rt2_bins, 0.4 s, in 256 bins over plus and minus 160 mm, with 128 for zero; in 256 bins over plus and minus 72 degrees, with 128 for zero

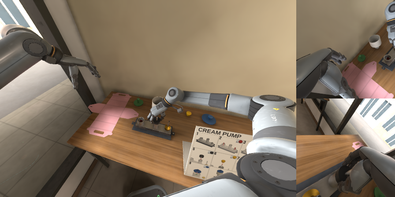R 484 -162 945, -1 0 -100, 0 100 0, 43, tips 15 15 123, 26 74 125, 6 76 125, -14 43 56. L 602 177 1235, 0 0 -100, -71 70 -1, 96, tips 17 13 122, 29 -106 123, 6 -107 125, -18 -107 121. Base. Camera 130 -19 1503, 71 -17 -69, -23 -97 0

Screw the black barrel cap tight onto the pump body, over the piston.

0 128 128 128 128 128 127 179 128 128 128 128 128 128 128 127 127 128 128 128 128 128 128 128 128 128 0 128 128 128 128 128 128 128 128 128 128 128 128 128 128 128
